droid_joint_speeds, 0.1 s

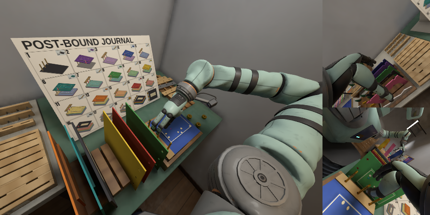R joints 101 125 -85 135 -39 72 76, 328 -252 126, -2 31 -95, -6 95 31, 31, tips 13 17 105, 18 61 105, 3 61 105. L joints 91 105 -31 134 131 -105 92, 430 270 234, 0 0 -100, -100 0 0, 81, tips 13 10 103, 18 -89 104, 3 -90 105. Torso joints 111. Base. Head -44 32. Camera 222 -63 412, 41 -59 -69, -66 -72 22

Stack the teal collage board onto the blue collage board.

[0.00, 0.02, 0.01, 0.00, 0.00, 0.02, 0.00, 0.61, 0.000, 0.000, 0.000, 0.000, 0.000, 0.000, 0.000, 0.000, 0.000, 0.00, 0.01, 0.00, 0.00, 0.00, 0.01, -0.01, 0.00, 0.000, 0.000, 0.000, 0.000, 0.000, 0.000, 0.000, 0.000, 0.000, 0.000, 0.000, 0.000, 0.00, 0.00, 0.00]
